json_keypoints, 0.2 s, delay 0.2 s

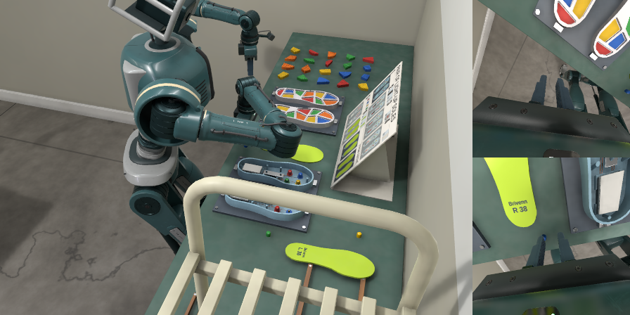R 274 40 899, 0 -1 -100, -36 -93 1, 26. L 309 380 974, 1 0 -100, 0 -100 0, 20. Base. Camera 191 -1176 1850, 2 76 -65, 100 -5 -2
{"right": {"points": [273.4, 40.8, 1018.7, 281.9, 61.2, 898.6, 265.2, 18.7, 898.9]}, "left": {"points": [307.8, 379.9, 1093.5, 308.5, 360.1, 973.5, 308.6, 399.8, 973.5]}, "base": [0.0, 0.0, 0.000]}

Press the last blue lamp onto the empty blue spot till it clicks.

{"right": {"points": [267.9, 68.2, 1005.0, 276.2, 89.3, 885.0, 259.6, 46.9, 885.0]}, "left": {"points": [307.7, 379.9, 1093.2, 308.4, 360.1, 973.2, 308.5, 399.7, 973.2]}}
